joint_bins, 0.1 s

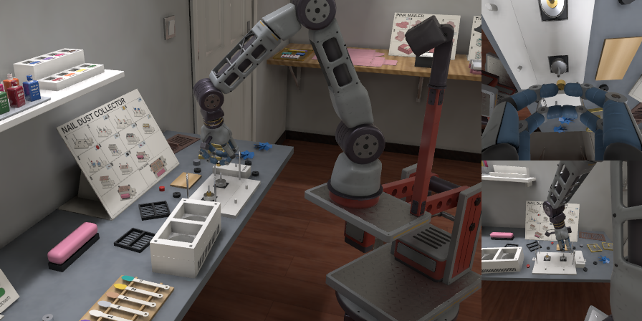R joints 31 18 117 -20 55 40, 641 -281 871, -27 -16 -95, 52 -85 0, 7, tips 18 -12 131, 18 11 131, -18 6 131, -18 -6 131. Torso joints 276. Base. Camera 1489 954 1530, -55 -73 -40, -80 60 0

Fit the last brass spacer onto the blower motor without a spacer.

128 129 130 126 126 128 0 128 128 128 128 128 128 128 128 128 128 128 128 128 128 128 128
